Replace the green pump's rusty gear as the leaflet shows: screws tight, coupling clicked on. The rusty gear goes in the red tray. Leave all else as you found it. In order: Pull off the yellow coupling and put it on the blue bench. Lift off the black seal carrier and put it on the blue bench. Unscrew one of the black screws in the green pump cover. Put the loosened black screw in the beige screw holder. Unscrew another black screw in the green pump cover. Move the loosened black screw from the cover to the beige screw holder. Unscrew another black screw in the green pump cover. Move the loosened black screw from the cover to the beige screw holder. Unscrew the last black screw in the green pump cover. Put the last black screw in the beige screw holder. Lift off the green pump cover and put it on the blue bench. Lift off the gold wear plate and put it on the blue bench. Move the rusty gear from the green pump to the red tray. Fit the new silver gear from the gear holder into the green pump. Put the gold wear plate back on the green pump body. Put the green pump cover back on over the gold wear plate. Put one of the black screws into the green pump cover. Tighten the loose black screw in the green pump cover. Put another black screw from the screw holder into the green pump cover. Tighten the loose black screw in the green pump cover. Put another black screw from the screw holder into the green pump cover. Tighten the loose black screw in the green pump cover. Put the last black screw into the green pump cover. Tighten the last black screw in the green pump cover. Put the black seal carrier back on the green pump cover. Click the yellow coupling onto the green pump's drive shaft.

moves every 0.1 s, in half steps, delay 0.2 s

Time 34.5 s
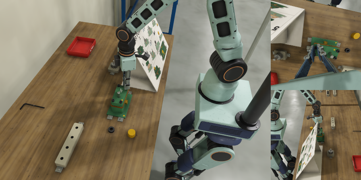C546 R498678434500600500536500407012e556546411

R500498500500400500500
R501498498500404500500
R501498498500402500500
R501498498500400500500
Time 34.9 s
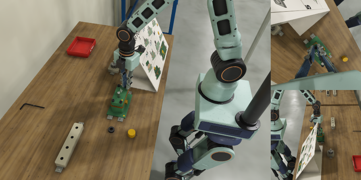C546 R498678434500600500590500456012e557546415

R501498498500400500500
R501498498501402498500
R501498498501402498500
R501498498500404500500
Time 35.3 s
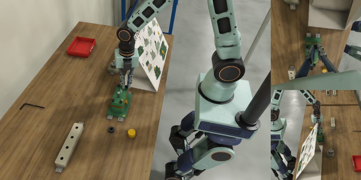C546 R498678434500600500595500531012e558545419

R501498498500402500500e507498523
R501498498500400500500
R501498498500400500500
R503498499501402498500
